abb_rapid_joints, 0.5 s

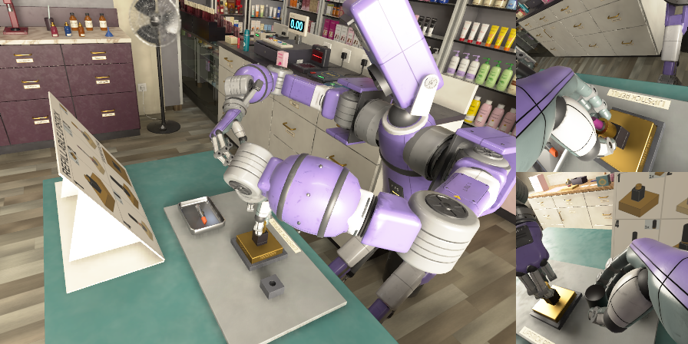R joints 126 80 -82 122 109 -44 42, 472 -162 154, -13 69 -71, 98 18 0, 18, tips 15 30 124, 24 63 126, 6 63 125, -10 43 56. L joints 129 24 -88 77 129 -86 -76, 497 14 89, 1 1 -100, 64 77 1, 23, tips 14 -27 124, 23 -65 125, 6 -66 125, -10 -42 60. Torso joints 325. Base. Camera 802 490 566, -44 -73 -52, -88 47 8
T_ROB_R: MoveAbsJ [125.5,80.4,-82.3,121.8,109.5,-44.0,42.1], vmax, fine, tool0;
T_ROB_R: g_MoveTo 18.2;
T_ROB_R: Set_thumb [15.5,29.8,123.6];
T_ROB_R: Set_index [23.9,63.4,125.5];
T_ROB_R: Set_middle [5.7,62.6,124.6];
T_ROB_R: Set_ring [-10.0,42.9,55.5];
T_ROB_L: MoveAbsJ [128.6,24.4,-88.3,77.4,129.2,-86.1,-75.9], vmax, fine, tool0;
T_ROB_L: g_MoveTo 23.1;
T_ROB_L: Set_thumb [14.3,-27.3,124.0];
T_ROB_L: Set_index [23.1,-65.1,125.0];
T_ROB_L: Set_middle [6.3,-65.8,125.0];
T_ROB_L: Set_ring [-10.0,-41.6,60.3];
Set_torso [325.2];
Set_base [0.0,0.0,0.0];

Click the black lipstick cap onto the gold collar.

T_ROB_R: MoveAbsJ [125.7,80.4,-82.2,121.9,109.4,-44.1,42.3], vmax, fine, tool0;
T_ROB_R: g_MoveTo 3.0;
T_ROB_R: Set_thumb [18.7,54.7,114.6];
T_ROB_R: Set_index [21.4,47.7,119.9];
T_ROB_R: Set_middle [5.8,51.9,120.1];
T_ROB_R: Set_ring [-9.9,42.2,56.0];
T_ROB_L: MoveAbsJ [131.9,33.7,-92.0,91.8,124.4,-66.6,-48.8], vmax, fine, tool0;
T_ROB_L: g_MoveTo 23.3;
T_ROB_L: Set_thumb [14.2,-27.1,124.1];
T_ROB_L: Set_index [24.1,-66.5,125.0];
T_ROB_L: Set_middle [6.3,-66.1,125.0];
T_ROB_L: Set_ring [-9.9,-40.2,65.8];
